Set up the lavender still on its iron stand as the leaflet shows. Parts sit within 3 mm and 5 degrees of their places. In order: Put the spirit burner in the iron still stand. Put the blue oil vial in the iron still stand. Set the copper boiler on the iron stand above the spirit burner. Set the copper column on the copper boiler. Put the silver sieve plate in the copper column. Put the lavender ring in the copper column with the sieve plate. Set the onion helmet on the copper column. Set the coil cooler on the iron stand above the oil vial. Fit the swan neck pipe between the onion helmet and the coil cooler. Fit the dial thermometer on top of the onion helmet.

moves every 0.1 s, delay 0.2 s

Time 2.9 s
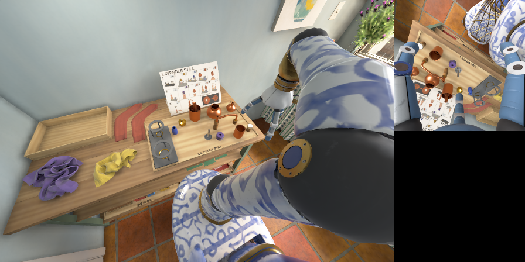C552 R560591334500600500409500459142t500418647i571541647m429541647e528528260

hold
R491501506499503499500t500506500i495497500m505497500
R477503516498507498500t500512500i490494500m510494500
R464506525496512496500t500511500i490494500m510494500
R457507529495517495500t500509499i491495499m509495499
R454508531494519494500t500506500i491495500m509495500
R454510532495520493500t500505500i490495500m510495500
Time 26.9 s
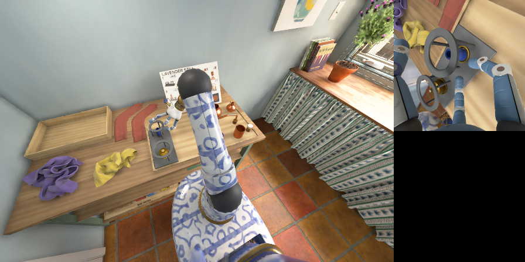C552 R452650380439576478571565527081t500407641i523513646m477513647e495551330

R507492503t500497499
hold
Rt500497499
Rt500496497
R501497499t500514506i516509500m485509499
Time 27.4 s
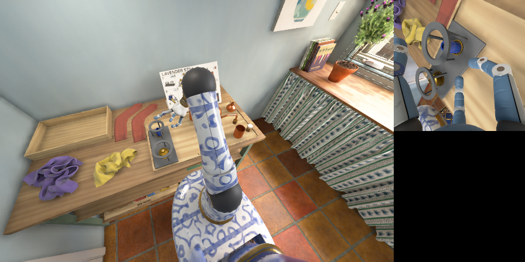C553 R456647382439577478572564527084t500403639i523514646m477513647e496550330

R507485500t500525508
R516472501501500498500t500528507
R529469504502500495500t500523502i505503500
R540473506503500491500t500519500
R548480509504500488500t500518500m499501500
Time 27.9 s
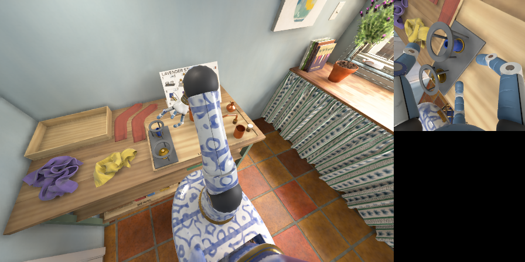C552 R462638382442579480574562528087t500432647i538522646m463521646e499546326

R551486512505500487500t500517500e504494492
R551492516505500487500t500502500i498499500m502499500
R550495519505500486500t500503500i493496499m507496499
R548498522505500486500t500504500i501500500m499500500
R546501525505500486500t500505500i498499500m502499500
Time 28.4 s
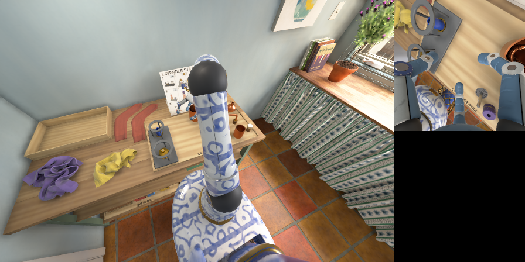C552 R486631388459590486584544532075t500449647i537522647m463522646e502543323

R545504529505500486500t500504500i504502500m496502501
R543506532505500486500
R541508535505500486500
R538511537506500486500
R534514537506500487500
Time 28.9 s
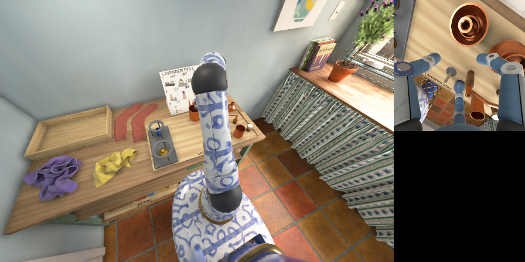C552 R513633404484599495592517534072t500455647i538522646m462522647e504550332

R529517535505500489500
R521518528503501493500
R514518519502501496500
R507512509
R502505503
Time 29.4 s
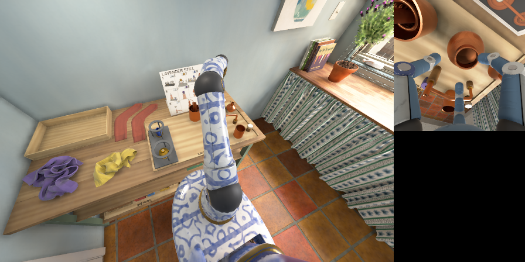C553 R527640419500600500594500534073t500455647i539522646m462522647e506562343

hold
hold
R500509500
R500518499
R500521499
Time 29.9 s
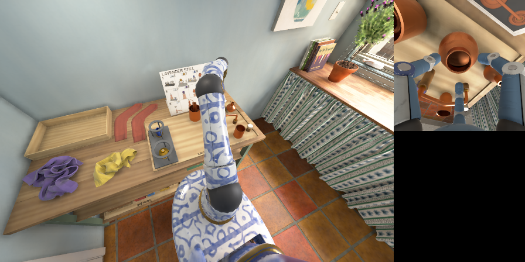C552 R528645421501600501594499534073t500455647i539522646m462522647e506563344

R500517499
R500510500
hold
hold
hold
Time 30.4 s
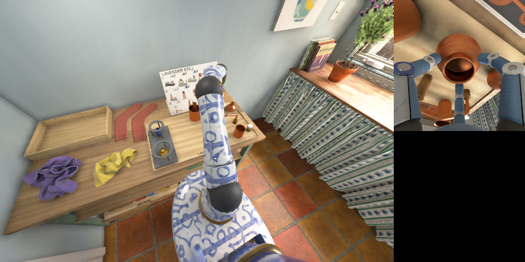C552 R528651421501600501594499534073t500455647i539522646m462522647e505565345

hold
Rt500503500i498499500m503499500
Rt500505500i496498500m505497500
Rt500505500
Rt500505500i496498500m505497500
Rt500505500i496498500m505497500
Rt500505500i496498500m505497500
Rt500505500i496498500m505497500
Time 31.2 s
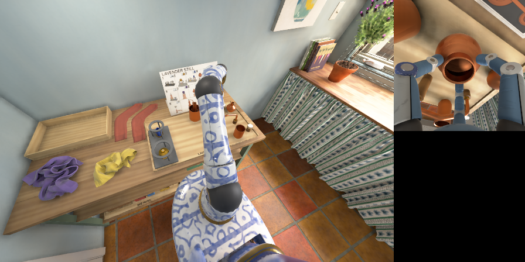C552 R528651421501600501594499534061t500462647i534520646m467519647e505565345

Rt500500499i496497501m500500499
Ri496497500
Rt500506499i495497499m507495498
Rt500515497i487492495m518489495
Rt500522493i478487490m526485489
R500497500t500522492i476486489m527484488
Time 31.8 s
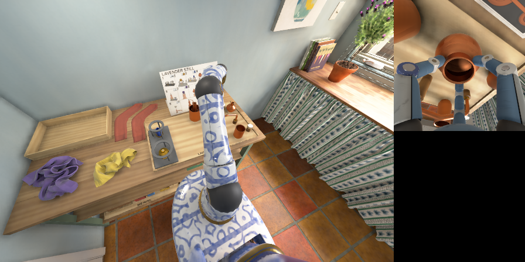C552 R528651421501600501594499534054t500465647i530517647m470517647e505565345

R499485499
R499469498t500520493i476487489
R497457492499499499500
R494452486
R488453477500498500500
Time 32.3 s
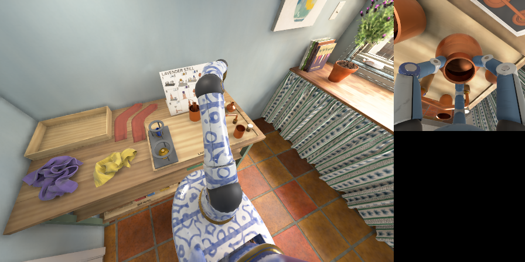C553 R527640419501600501594499535052t500466646i530517646m471517647e505561342

R485458469500496500500
R480466462499494500500
R477473459499493500500
R474479456499493500500e491471457
R472485456499493500500
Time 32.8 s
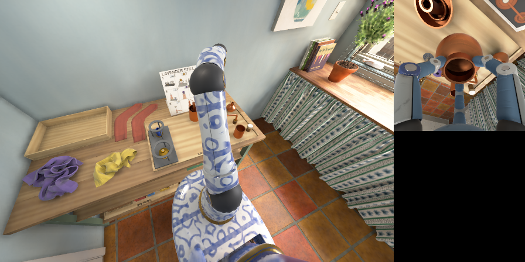C553 R518620403501600501591498542052t500466646i530517646m471517647e501543323

R470490456499493500500
R468492456499493500500
R466495457499492500500
R464498458499492500500
R463501460499492500500
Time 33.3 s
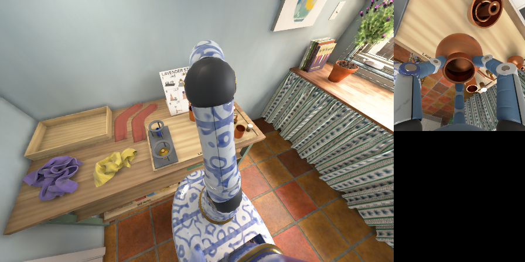C552 R502615380501600502584498554052t500466646i529517646m471517647e502532300

R462503461499492500500
R461504463499493500500
R460505464499493500500
R459507465499493501500
R458508467499492501500
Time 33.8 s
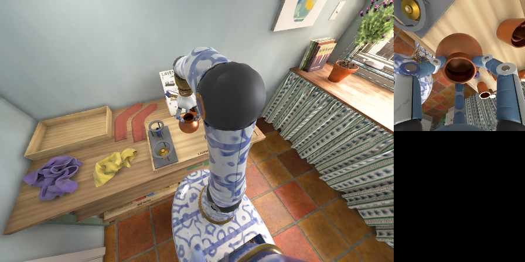C552 R479618358502600501575498566052t500466646i529517646m471517647e507528287

R457509469499492500500i475488489m526484488
R456511471500493500500
R457512473500494501500
R462513476499494501500
R471514483
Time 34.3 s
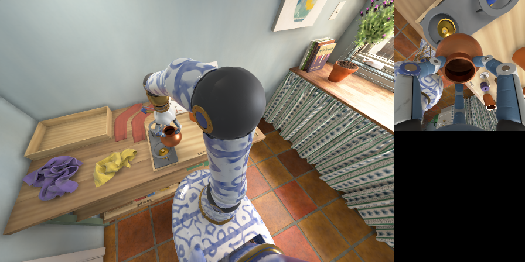C552 R456624343501600501566498575052t500466646i529518646m470517647e504528285

R481514490
R491508496
hold
hold
hold
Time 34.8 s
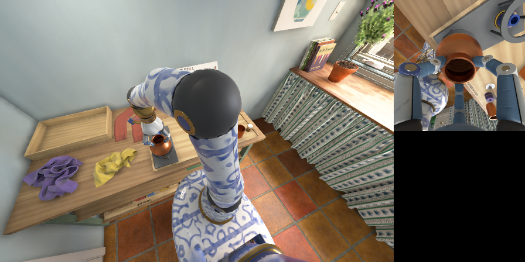C552 R449629339501600501564499577052t500466646i529518646m470517647e498529286

R500499500
hold
R500503500
R500508501
R500511501
R500510501
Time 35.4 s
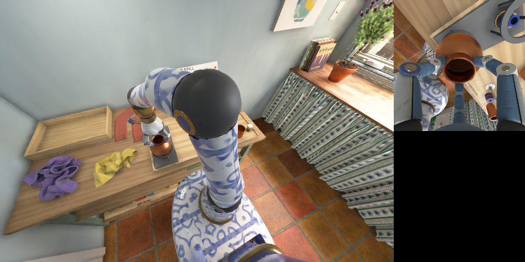C552 R449630339501600501564499577052t500466646i529518646m470517647e498529287

R500506500
hold
hold
R500500500t500515495i481490492m520488492
Rt500505499i493496498m507496498
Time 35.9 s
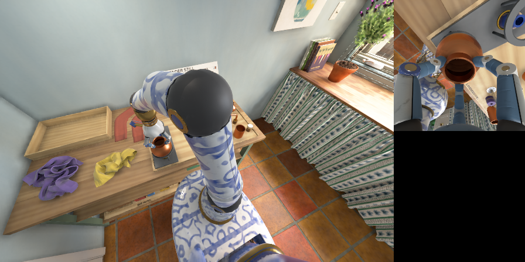C552 R449634339501600501564499577054t500465646i530518646m469517647e496530288

Rt500499500i501500500m499500500
Rt500499500i501501500m499500500
Rt500498500i501501500m499501500
Rt500498500i502501500m499501500
Rt500495500i505503500m495503500
Rt500493500i507504500m493504500
Ri506503500m495503500
hold
R501497500
R503486501t500499500
